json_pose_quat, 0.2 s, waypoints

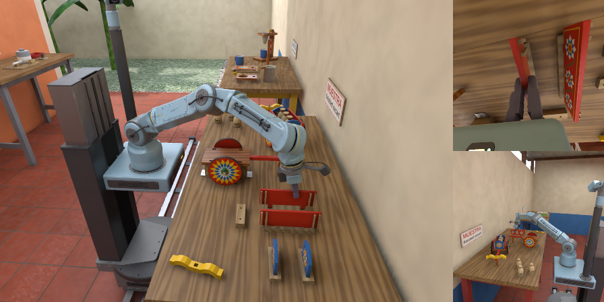R 671 -364 80, 21 0 -98, 0 -100 0, 7. Base. Camera 523 -1085 637, -8 86 -50, 100 8 -1
{"arm": {"position": [0.671, -0.364, 0.080], "rotation": [0.001, 0.994, 0.002, 0.107], "gripper": 0.007}, "base": [0.000, 0.000, 0.000]}

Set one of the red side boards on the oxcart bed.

{"arm": {"position": [0.664, -0.356, 0.113], "gripper": 0.000}}
